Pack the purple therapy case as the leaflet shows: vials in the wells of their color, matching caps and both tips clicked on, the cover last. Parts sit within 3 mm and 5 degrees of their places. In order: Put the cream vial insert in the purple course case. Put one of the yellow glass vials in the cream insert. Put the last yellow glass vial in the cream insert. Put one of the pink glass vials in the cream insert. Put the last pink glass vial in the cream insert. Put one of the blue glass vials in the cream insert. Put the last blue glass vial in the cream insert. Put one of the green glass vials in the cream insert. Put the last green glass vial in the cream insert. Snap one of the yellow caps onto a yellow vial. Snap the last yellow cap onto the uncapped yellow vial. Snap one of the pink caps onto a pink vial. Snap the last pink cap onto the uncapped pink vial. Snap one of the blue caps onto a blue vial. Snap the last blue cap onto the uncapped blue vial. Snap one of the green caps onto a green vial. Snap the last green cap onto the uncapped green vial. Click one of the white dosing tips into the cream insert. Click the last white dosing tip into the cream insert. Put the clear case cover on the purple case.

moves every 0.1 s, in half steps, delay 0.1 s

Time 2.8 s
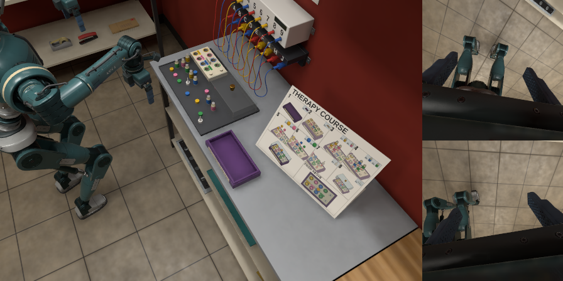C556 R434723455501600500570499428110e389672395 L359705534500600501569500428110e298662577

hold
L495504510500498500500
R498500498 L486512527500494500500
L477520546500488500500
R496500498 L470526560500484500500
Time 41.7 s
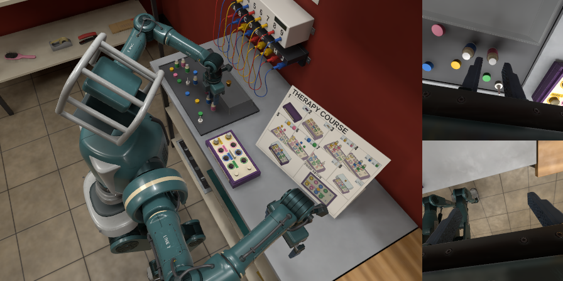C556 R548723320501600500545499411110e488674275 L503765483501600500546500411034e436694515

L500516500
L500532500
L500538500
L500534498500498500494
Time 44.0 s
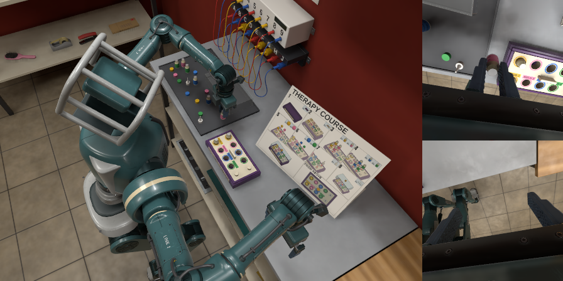C556 R548723320501600499545499411110e488674276 L514755454500600501547501412021e455688503

L536504408e564498438
L531510418e556502440
L526514434e543504451
L519516453
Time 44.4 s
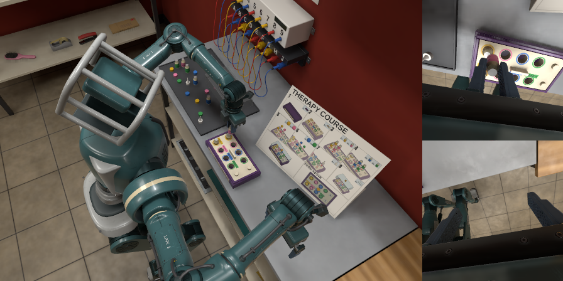C556 R548723320501600499545499411110e488674276 L521756436500600501547501412021e468687491

L512514469
L505508486
L502502496
hold
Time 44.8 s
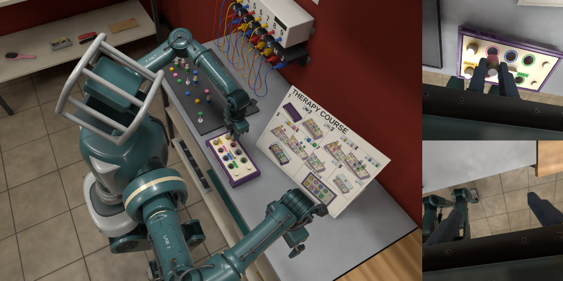C556 R548723320501600500545499411110e488674276 L523759430501600501547500412021e473689485

L500500500
L500504500
L500516500
L500528500
L500532500
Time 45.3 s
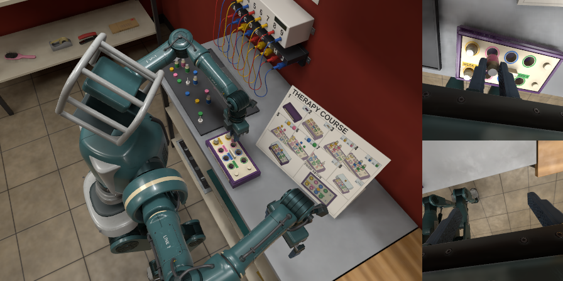C556 R548723320501600500545499411110e488674275 L523761430501600501547500412021e474689485

L500528500
L500524500
L502522500
L500524500
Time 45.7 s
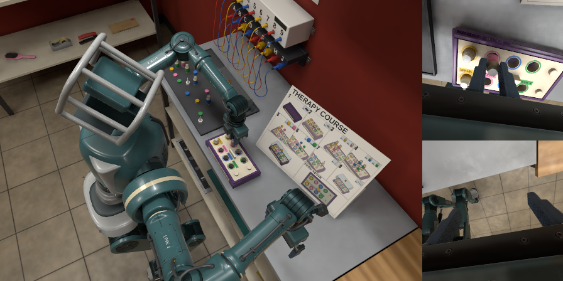C556 R548723320501600500545499411110e488674275 L523767430501600501547500412021e474693485

L500526500
L500520500
L500512500500500500512
L500506500
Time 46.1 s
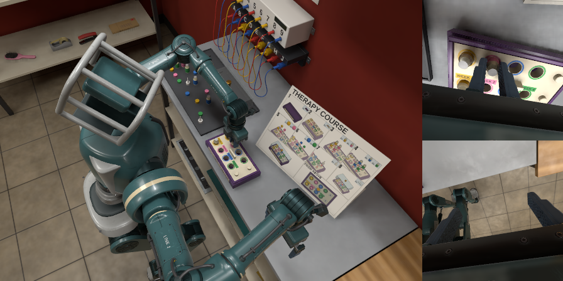C556 R548723320501600500545499411110e488674275 L523771430501600501547500412022e475695485

hold
hold
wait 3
L500486500
L498468502
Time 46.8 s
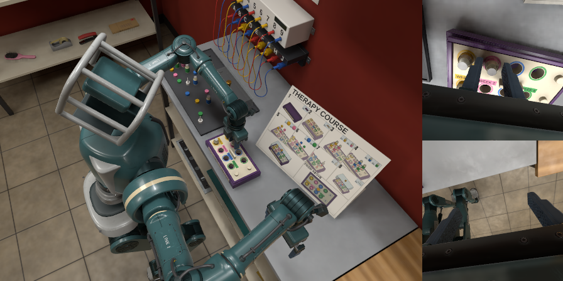C556 R548723320501600500545499411110e488674275 L523772430501600501547500412033e475696484

L495450510
L489444525
L475454554500498500500e458468541
L463466580500496500500e441472558
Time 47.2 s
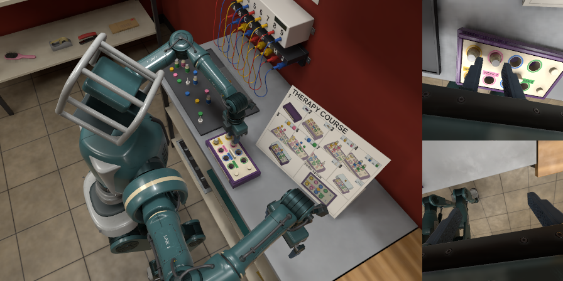C556 R548723320501600500545499411110e488674275 L522763432501600501547500412033e473691487

L458478593500494500500
L456484595
L456490597500496502500
L454492597500494502500
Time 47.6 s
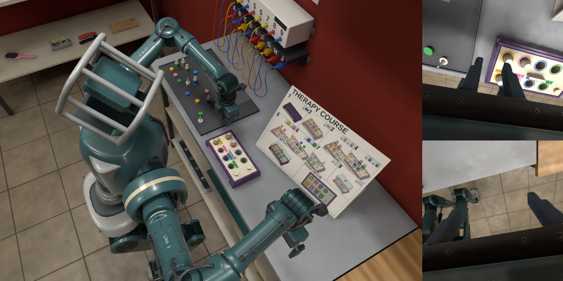C556 R548723320501600500545499411110e488674276 L514757451501600500550500413033e458687500

L454496597e419502549
L456498597502496500500
L456498597502496500500
L456498595500496500500
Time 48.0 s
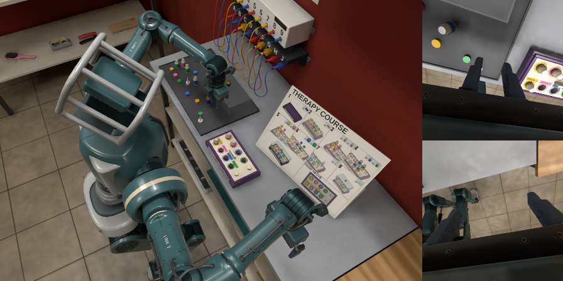C556 R548723320501600500545499411110e488674275 L504756471501600500552500415033e441689511

L456500597500496502500
L456502597500494502500
L456504597e427514515
L454504597502496500500e430514510
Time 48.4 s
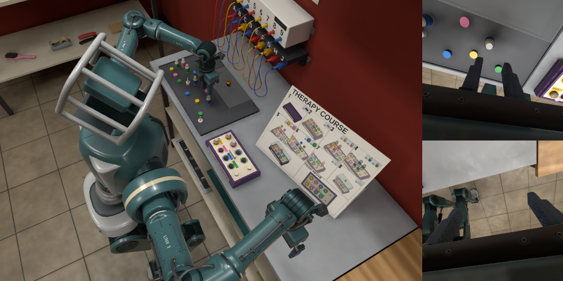C556 R548723320501600500545499411110e488674275 L495756492501600500555500417033e424693517

L456504597502496500500e436520508
L456506597500494500500e442518504
L456510595
L456508595502496500500
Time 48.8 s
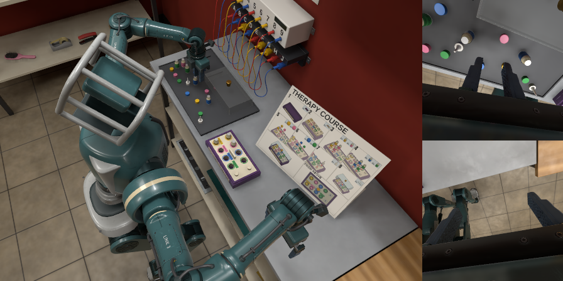C556 R548723320501600500545499411110e488674275 L486757512501600500558499418033e410697519

L454510595502494502500
L456514597
L456516595500496500500
L458518593500496500500
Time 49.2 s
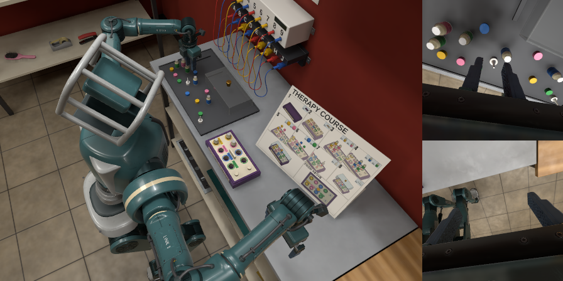C556 R548723320501600500545499411110e488674276 L476759533501600500560500420033e402701519

L463518582502496500500
L470518568502496500500e498500500
L477516548502496500500
L486512531502496500500
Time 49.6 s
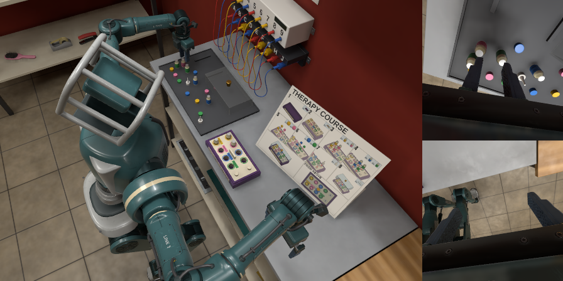C556 R548723320501600500545499411110e488674276 L469763550501600500563499422033e399703519

L493508516
hold
L500500500500500500500
hold
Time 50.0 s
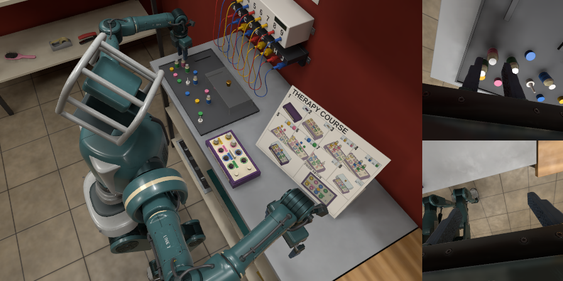C556 R548723320501600500545499411110e488674275 L467765555501600501564500423033e399703519

L500502500
L500516500
L500530500
L500536500
L500534500500500500494
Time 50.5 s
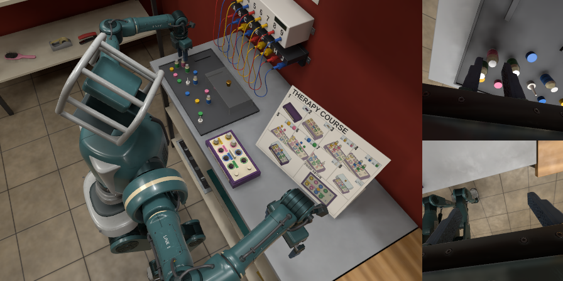C556 R548723320501600500545499411110e488674275 L467768554501600501564500423033e400703519

L500524498
L500512498500500500494
L502504500500500500494
L500502500500500500494
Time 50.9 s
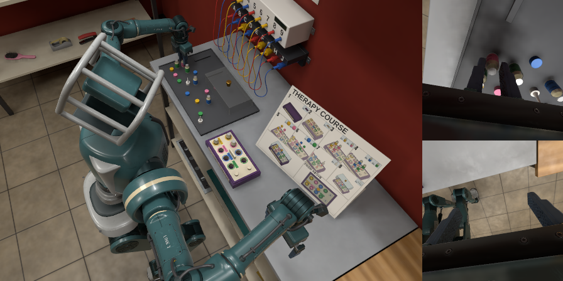C556 R548723320501600500545499411110e488674275 L467773554501600501564500423024e400704519

L500502500500500500494
hold
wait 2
L500486500
L500468500
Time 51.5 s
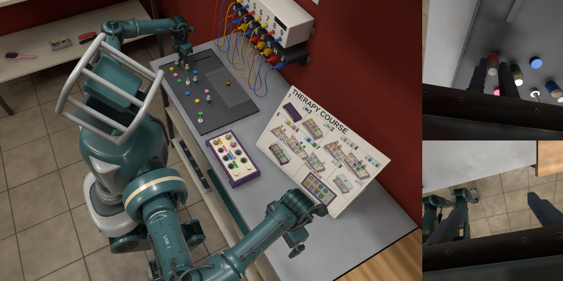C556 R548723320501600500545499411110e488674275 L467773554501600501564500423021e401704519

L502444496
L505432486
L515436455
L527448424500502500500
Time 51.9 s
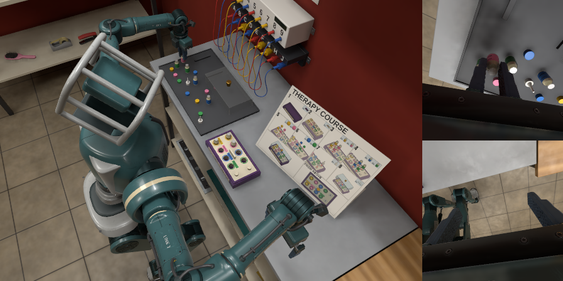C556 R548723320501600500545499411110e488674275 L467763553501600501564500423021e399703519

L534462406500504500500e500484498
L534472400498506500500
L536480398498506500500
L536486398
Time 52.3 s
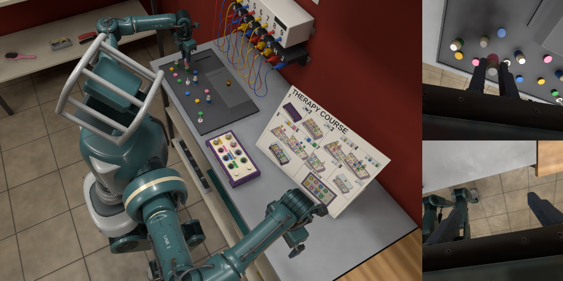C556 R548723320501600500545499411110e488674276 L473754535501600501562500422021e398700518

L536490396498504500500
L534492396498506500500
L536492396500506500500e544472499
L536494398500504500500
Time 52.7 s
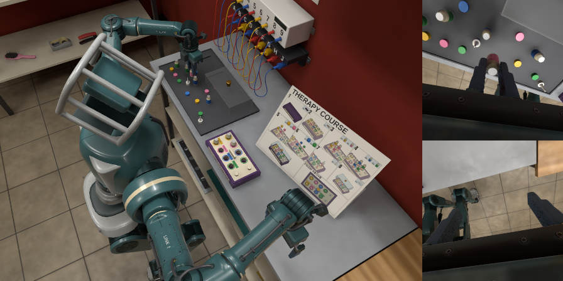C556 R548723320501600499545499411110e488674276 L480752513501600501559500420021e404698519

L536496396498504500500
L536498398498506500500
L536500398
L536500396500504498500e577472481
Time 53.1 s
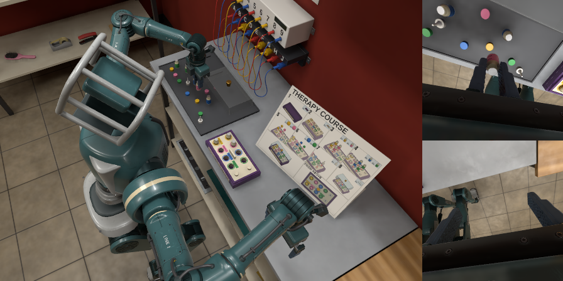C556 R548723320501600499545499411110e488674276 L488751491500600501557501418021e417692518

L536502396498506498500e581472475
L536502396498506500500e584476471
L536506398498504500500e588482465
L536508398500504500500e590484456
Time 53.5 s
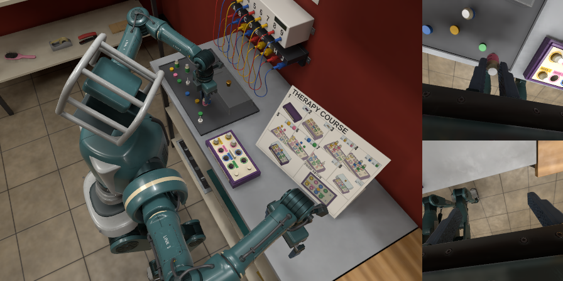C556 R548723320501600499545499411110e488674276 L495751469500600501554500416021e434686513

L536508398500504500500e589488450
L536510398500506500500e587492445
L536514398498506498500e582496439
L534516400498504498500
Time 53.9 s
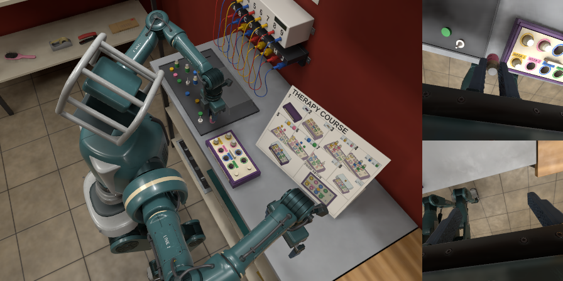C556 R548723320501600499545499411110e488674276 L502753447500600501551501414021e454684502

L529516412500504500500
L524518428500504500500
L519516449500504498500
L512514465498504498500
